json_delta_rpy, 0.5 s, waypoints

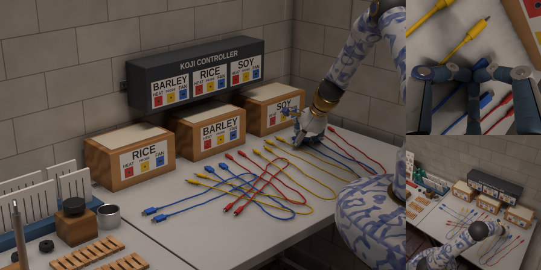R 621 -248 804, 52 -12 -85, 22 -94 27, 5, tips 0 -11 130, 8 4 129, -9 6 130. Base. Camera -499 1107 1548, 70 -60 -38, -65 -76 -1

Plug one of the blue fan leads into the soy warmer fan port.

{"arm": {"position": {"x": 0.2, "y": -1.4, "z": 4.6}, "rotation": {"roll": -0.5, "pitch": 0.1, "yaw": 0.5}, "grip": 0.00, "thumb": {"thumb_x": 0.0, "thumb_y": 6.9, "thumb_z": -3.1}, "index": {"index_x": -7.4, "index_y": -3.9, "index_z": -3.6}, "middle": {"middle_x": 8.5, "middle_y": -5.4, "middle_z": -5.6}}, "base": {"forward": 0.2, "left": -0.2, "turn_left": 0.0}}
